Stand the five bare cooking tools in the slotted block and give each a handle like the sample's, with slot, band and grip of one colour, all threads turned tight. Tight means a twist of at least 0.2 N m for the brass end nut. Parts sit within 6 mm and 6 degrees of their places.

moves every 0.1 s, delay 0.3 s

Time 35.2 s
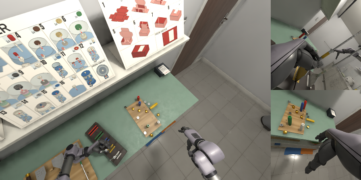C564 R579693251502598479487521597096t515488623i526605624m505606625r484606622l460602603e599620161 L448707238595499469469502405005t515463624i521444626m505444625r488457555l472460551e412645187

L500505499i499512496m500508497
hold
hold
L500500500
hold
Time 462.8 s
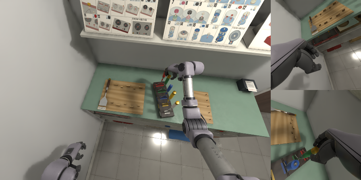C565 R565669357502600500429501570030t515524624i523570625m505570625r489540566l473538559e574634263 L417697230503598479508479403026t515474624i522432626m505432626r489460566l473462559e416624137

Rt500503500i500496500m500495500
R500500500500499500500t500498500i500496500m500501500
R500500500500502500500t500499500i500498500m500499500
R500500500500513500500t500506499m500497499l500500499
R500501500500526500500t501512497i500497499m500494498r500500497l500500497
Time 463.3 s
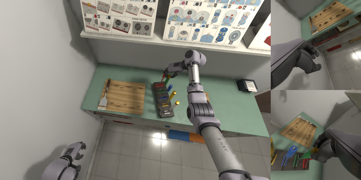C565 R565669357500600500403500524021t515529624i522565625m505565625r489540566l473538560e575621276 L417697230503598479508479403026t515474624i522432626m505432626r489460566l473462559e416624137

R500502500500541500500i500496499m500494498
R499501500500552500500t501510497i500495498m500493497r500500497
R499501499500557500500t501511497m500492497r500500497l500500498
R499501500500558500500l500500498
R499500501501559500500t501513496i500495499m500491497r500500497l500500498
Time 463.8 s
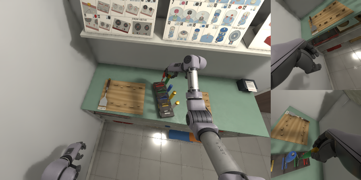C565 R565669357501600500417500556016t515531624i522562625m505564625r489540564l473538557e576630267 L417697230503598479508479403026t515474624i522432626m505432626r489460566l473462559e416624137

R499500501501559500500r500501497l500500498
R499501500500558499500t502513496l500501498
R499501501500557499500r500501497l500501498
R499501501500558499500
R500500501499557499500r500501498l500501498
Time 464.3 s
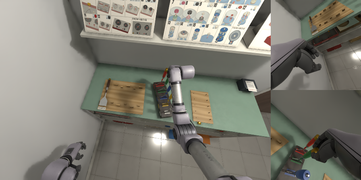C565 R565669357499600500508500600015t515532624i522561625m505563625r489540559l473538554e560641255 L417697230503598479508479403026t515474624i522432626m505432626r489460566l473462559e416624137

R500500501499558499500
R500500501499556499500
R499500500499549499500
R500500499499536499500
R500500499499520499500
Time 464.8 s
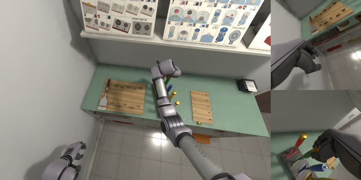C565 R565669358499600500590501544015t515531624i522561625m505563625r488542556l472539551e545632265 L417697230503598479508479403026t515474624i522432626m505432626r489460566l473462559e416624137

hold
Rt501508498i500498499m500494498r500501499l500501499
hold
Rr500501500l500501500
hold
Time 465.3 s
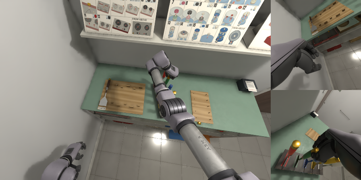C565 R565669358501600500600500490015t515531624i522561625m505563625r488542556l472539551e543616279 L417697230503598479508479403026t515474624i522432626m505432626r489460566l473462559e416624137

hold
R500501499
hold
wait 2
R499501501t500504499i500499500m500497499
R499501501500499500500t500499500i500499500m500499500
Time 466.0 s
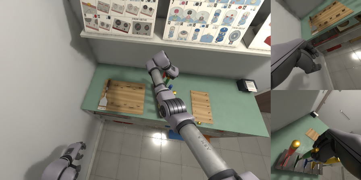C565 R565669358500600500600500490016t515531624i522561624m505563625r488543556l472541551e543616278 L417697230503598479508479403026t515474624i522432626m505432626r489460566l473462559e416624137

Ri500501500m500501500
R500501500500498500500
R500500500500487501500t500499500i500502500m500501500
R500500499500474500500i500502500m500501500
R500501498500459500500t500495500i500504500m500505500
R499500499500449500500t500495500i500504500m500505500
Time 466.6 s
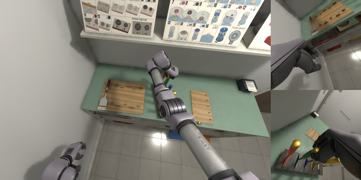C565 R565669358500600500600500492019t515529624i522562625m505565625r488543556l472541551e543616278 L417697230503598479508479403026t515474624i522432626m505432626r489460566l473462559e416624137

R500500499500443500500t500497500
R501500499501443500500i500502500r500499503l500499502
R501499500501442500500i500502500r500497506l501498505
R500499500501441500500t500499500r500497507l501497506
R500499500501441501500r500498506l500498506
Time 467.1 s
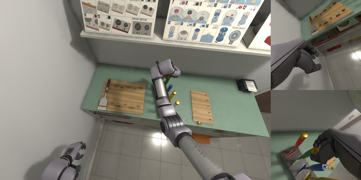C565 R565669357500600499578501563029t515525624i522567625m505570626r488543556l472541551e546635262 L417696230503598479508479403026t515474624i522432626m505432626r489460566l473462559e416624137

R500499500500441501500i500501501r500500504
R501499500500442501500r500500503
R500499501500442501500l500500501
R501499500500442501500
R501498500499444502500t500501501i500497500m500498500
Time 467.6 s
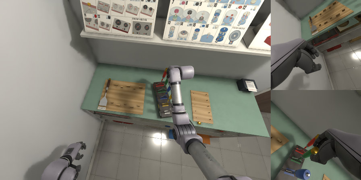C565 R565669357501600499485501599030t515524624i522569625m505570626r489540564l473537558e564641256 L417697230503598479508479403026t515474624i522432626m505432626r489460566l473462559e416624137

R501498500499453502500t500504501i499493500m500494500
R500498501499464502500t500508501
R500499500499480501500t500506500i499493500m500494500
Rt500506500m500495500
R500500499t500504498i500497499m500498499
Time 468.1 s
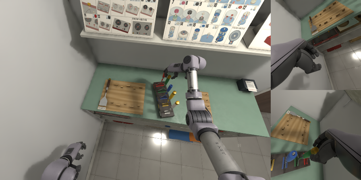C565 R565669357501600501408501540028t515525625i522567626m505568626r489540566l473537559e575626271 L417697230503598479508479403026t515474624i522432626m505432626r489460566l473462559e416624137

R500500499500502500500t501509497i500496498m500497498r500500498l500500498
R500500500500513500500i500496498r500500497
R500500501500527500500t501510497i500495498m500496498l500500497
R500500500500542500500t501511497m500495498r500500497
R499500500500551500500t501512497i500494499m500494498r500500497l500500498
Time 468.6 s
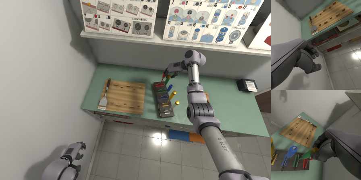C565 R565669357500600500403500524018t515530625i522562626m505563625r489540566l473537559e575621276 L417697230503598479508479403026t515474624i522432626m505432626r489460566l473462559e416624137

R498500500501557500500t502513496i499494498m500493497l500500498
R499500501501557500500t502514496i499493498r500500497l500500498
R500500501501558500500t502516495i499492497m500492497l500501498
R500500501500558499500r500501497l500501498
R499500501500558499500
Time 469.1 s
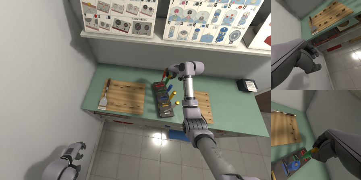C565 R565669357500600499447501585016t514531624i522561625m505564625r489540561l473537555e572637260 L417696230503598479508479403026t515474624i522432626m505432626r489460566l473462559e416624137

R499500501500559499500
R499500501500559499500m500492497r500501499l500501498
R499500501499559499500
R500500501499559499500
R500500501499556498500t503515495r500501499l500501499
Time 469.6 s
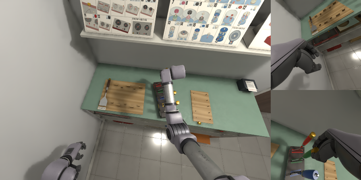C565 R565669357499600500547501588016t514531624i522561625m505563625r488541557l473538553e552640257 L417697230503598479508479403026t515474624i522432626m505432626r489460566l473462559e416624137

R500499500499548498500
R500499500499537499500
R501499499499521500500
hold
hold
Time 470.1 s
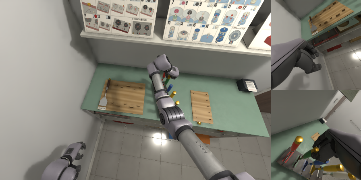C565 R565669358500600501600500508016t515531624i522561625m505563625r488543556l472540551e543623273 L417697230503598479508479403026t515474624i522432626m505432626r489460566l473462559e416624137

hold
hold
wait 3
R500498501
hold
hold
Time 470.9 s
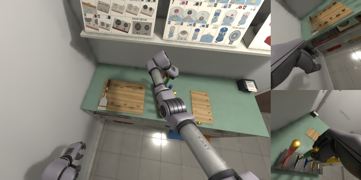C565 R565669358500600500600500490016t515531624i522561625m505563625r488543556l472540550e543616279 L417696230503598479508479403026t515474624i522432626m505432626r489460566l473462559e416624137

hold
Rt501508498i500496499m500496499
R500499500500499500500t501500500i500499500m500499500
Rt500499500i500501500m500501500
R500500500500497500500
R500500500500487500500t500500499i500501500m500501500
R499501500500474500500t500499500i500501500m500501500
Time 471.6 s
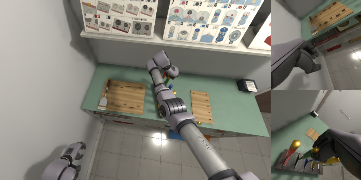C565 R565669358500600500600500491017t515530624i522561625m505563625r488543556l472540550e543616279 L417696230503598479508479403026t515474624i522432626m505432626r489460566l473462559e416624137

R499501499500459500500t500495500i500505500m500505500
R500500499500448500500i501507500m500506500r500498505l500499504
R500501498500444500500m500504500r500499505l501498506
R500500499501442500500r500500506l501498507
R500500500501443500500r500499505
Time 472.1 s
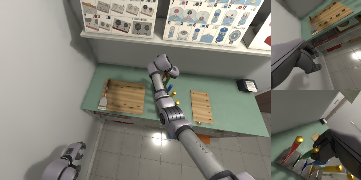C565 R565669358500600500596500527022t515528624i522564625m505566625r488543556l472540550e544627270 L417697230503598479508479403026t515474624i522432626m505432626r489460566l473462559e416624137

R501500500501443500500r500499505l500500503
R500500500500443501500l500500502
R500500500500442501500r500499502
R500499500500442501500
R500499500500443501500
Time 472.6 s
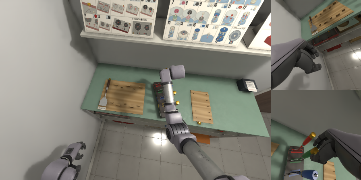C565 R565669357501600500526500597031t515524624i522569625m505570625r489541564l473538558e555641256 L417696230503598479508479403026t515474624i522432626m505432626r489460566l473462559e416624137

R501500500499443502500
R501499500499444502500t500501500i500499500m500498500
R501498500499453502500t500505500i500495500m500495500
R500498500499464502500t500508500m500495500
R500499500500480501500t500504500i500495500m500495500
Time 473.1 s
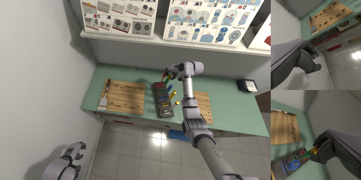C565 R565669357502600500429501570031t515524624i522569625m505570625r489540566l473538559e574634264 L417697230503598479508479403026t515474624i522432626m505432626r489460566l473462559e416624137

Rt500504500i500495500m500495500
R499500499499499500500t500502499i500499499m500499499
R500500500499502500500t501507498i500498499m500498499r500501498l500500498
R500500500500513500500t501511497i500496499m500497498r500500497
R500501500500527500500i500495499l500500497
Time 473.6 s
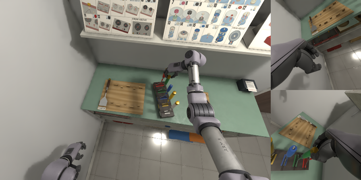C565 R565669357500600501403500524020t515529624i522564626m505564625r489540566l473538559e575621276 L417697230503598479508479403026t515474624i522432626m505432626r489460566l473462559e416624137

R500501500500542500500t501510497i499494498m500495498r500500497
R499500500500552500500t502511497i499493498r500500497l500500498
R499500499500557500500t502513497m500494498l500500498
R499500500501558500500t502514496i499492498m500494498r500500497l500500498
R499500501501558500500l500500498
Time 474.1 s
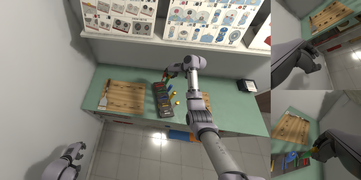C565 R565669357500600500417501556017t514531624i522564625m505563625r489540563l473538557e576630267 L417697230503598479508479403026t515474624i522432626m505432626r489460566l473462559e416624137

R499500501500558499500r500501497l500501498
R499500501500559499500
R499500501500558499500
R500501501500559499500t503513496r500501498l500501498
R500500502500559498500
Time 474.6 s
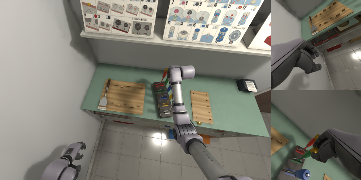C565 R565669357499600499507501600016t514532624i522564625m505563625r489540559l473538554e560641255 L417697230503598479508479403026t515474624i522432626m505432626r489460566l473462559e416624137

R500500501499558498500
R499500500499557499500
R500500500499548499500
R501500500499536499500
R501500499499520500500
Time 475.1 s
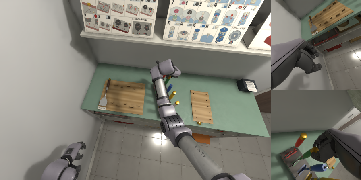C565 R565669358499600500590501543016t515531624i522564625m505562625r488542556l472539551e545631266 L417697230503598479508479403026t515474624i522432626m505432626r489460566l473462559e416624137

hold
hold
R500500500
hold
hold
